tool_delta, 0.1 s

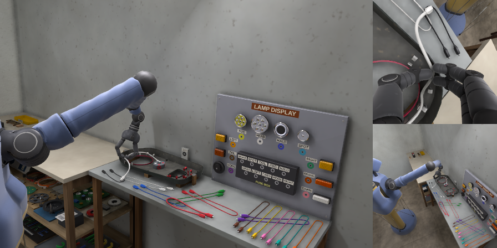R -346 765 1866, -30 91 -28, -94 -34 -9, 0, tips 0 -17 160, 15 4 161, -15 6 160. Base. Camera 832, 1 28 96, 100 -4 0

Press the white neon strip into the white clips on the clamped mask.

R500502506500498501501t500505497i500497499m500498499 B500500500
